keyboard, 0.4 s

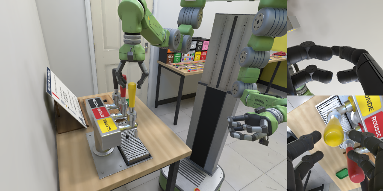R -35 238 580, 0 100 0, -100 0 -2, 40, tips 18 -28 147, 18 28 147, -18 28 147, -18 -28 147. L 296 320 395, -91 16 -39, 32 -35 -88, 0, tips 0 0 147, 18 -11 108, -18 -11 108, -18 11 108. Base. Camera 605, 2 45 89, 100 -4 0

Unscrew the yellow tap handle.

R> d1 f7 x28 thumb 0 12 -4 index 0 -16 -6 middle 0 -16 -6 ring 0 16 -6
